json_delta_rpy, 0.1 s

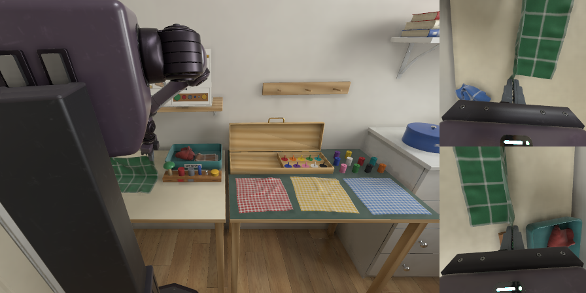R 520 -44 934, 27 7 -96, 93 -27 24, 2. L 583 204 933, 20 -19 -96, -95 21 -24, 2. Base. Camera -431 -201 1482, 86 -19 -48, -22 -97 -2

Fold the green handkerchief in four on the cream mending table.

{"right": {"position": {"x": -11.0, "y": 2.5, "z": -6.8}, "rotation": {"roll": -0.3, "pitch": -3.3, "yaw": -0.5}, "grip": 0.00}, "left": {"position": {"x": -10.7, "y": 3.3, "z": -7.1}, "rotation": {"roll": -1.1, "pitch": -3.2, "yaw": 0.4}, "grip": 0.00}}
